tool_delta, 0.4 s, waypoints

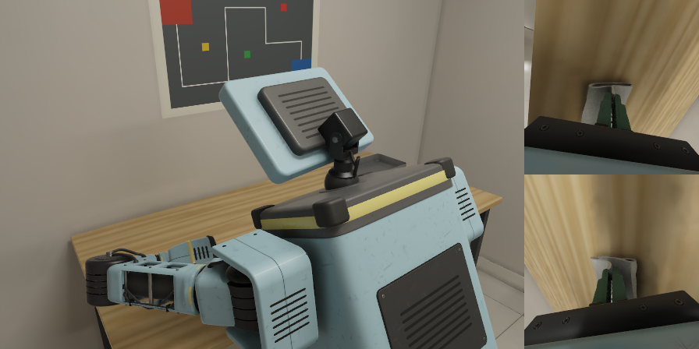R 81 736 1024, -34 86 38, 57 51 -64, 4. L -122 736 860, -33 87 37, -58 -49 65, 4. Base. Camera 779, -1 39 92, 100 2 0

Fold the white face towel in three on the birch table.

R500507504505500500500 L500493504495500500496 B500500500
